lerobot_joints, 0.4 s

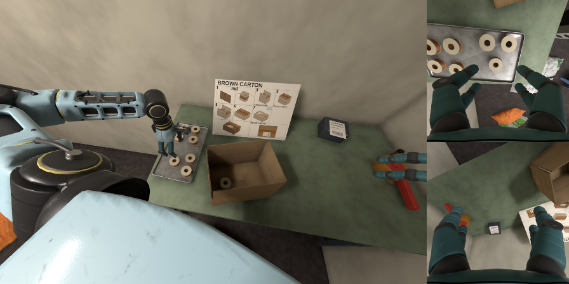R joints 124 79 -104 124 98 -89 -45, 427 -291 377, 27 7 -96, -2 100 6, 112, tips 18 -66 131, 19 67 131, -19 66 131, -19 -66 131. L joints 48 94 -67 131 80 -74 60, 325 347 174, -1 -1 -100, -93 -36 1, 62, tips 18 39 131, 19 -39 131, -19 -39 131, -19 39 131. Torso joints 849. Base. Head 29 54. Camera 115 36 679, 50 29 -81, 49 -87 0
{"right_j1.pos": 123.6, "right_j2.pos": 78.6, "right_j3.pos": -103.6, "right_j4.pos": 123.7, "right_j5.pos": 97.7, "right_j6.pos": -88.6, "right_j7.pos": -45.4, "right_grip.pos": 100, "right_thumb_x.pos": 18.4, "right_thumb_y.pos": -66.0, "right_thumb_z.pos": 131.1, "right_index_x.pos": 18.6, "right_index_y.pos": 66.7, "right_index_z.pos": 131.0, "right_middle_x.pos": -18.6, "right_middle_y.pos": 66.2, "right_middle_z.pos": 130.9, "right_ring_x.pos": -18.6, "right_ring_y.pos": -65.9, "right_ring_z.pos": 131.0, "left_j1.pos": 48.3, "left_j2.pos": 94.4, "left_j3.pos": -66.9, "left_j4.pos": 131.4, "left_j5.pos": 80.4, "left_j6.pos": -74.1, "left_j7.pos": 60.2, "left_grip.pos": 56, "left_thumb_x.pos": 18.2, "left_thumb_y.pos": 39.1, "left_thumb_z.pos": 130.7, "left_index_x.pos": 18.6, "left_index_y.pos": -39.4, "left_index_z.pos": 130.8, "left_middle_x.pos": -18.6, "left_middle_y.pos": -39.2, "left_middle_z.pos": 131.1, "left_ring_x.pos": -18.6, "left_ring_y.pos": 39.4, "left_ring_z.pos": 130.9, "t1.pos": 848.8, "forward.pos": 0.0, "left.pos": 0.0, "turn_left.pos": 0.0, "pan.pos": 29.5, "tilt.pos": 54.5}

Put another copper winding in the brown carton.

{"right_j1.pos": 123.6, "right_j2.pos": 78.7, "right_j3.pos": -103.6, "right_j4.pos": 123.8, "right_j5.pos": 97.7, "right_j6.pos": -88.6, "right_j7.pos": -45.3, "right_grip.pos": 100, "right_thumb_x.pos": 18.4, "right_thumb_y.pos": -65.6, "right_thumb_z.pos": 130.9, "right_index_x.pos": 18.6, "right_index_y.pos": 66.4, "right_index_z.pos": 131.1, "right_middle_x.pos": -18.6, "right_middle_y.pos": 66.1, "right_middle_z.pos": 130.5, "right_ring_x.pos": -18.6, "right_ring_y.pos": -66.1, "right_ring_z.pos": 130.6, "left_j1.pos": 37.8, "left_j2.pos": 86.7, "left_j3.pos": -75.6, "left_j4.pos": 117.4, "left_j5.pos": 67.8, "left_j6.pos": -58.7, "left_j7.pos": 56.9, "left_grip.pos": 56, "left_thumb_x.pos": 18.2, "left_thumb_y.pos": 39.1, "left_thumb_z.pos": 130.7, "left_index_x.pos": 18.6, "left_index_y.pos": -39.3, "left_index_z.pos": 130.7, "left_middle_x.pos": -18.6, "left_middle_y.pos": -39.1, "left_middle_z.pos": 131.1, "left_ring_x.pos": -18.6, "left_ring_y.pos": 39.7, "left_ring_z.pos": 131.1, "t1.pos": 848.9, "forward.pos": 0.1, "left.pos": 0.1, "turn_left.pos": 0.0, "pan.pos": 29.5, "tilt.pos": 54.5}
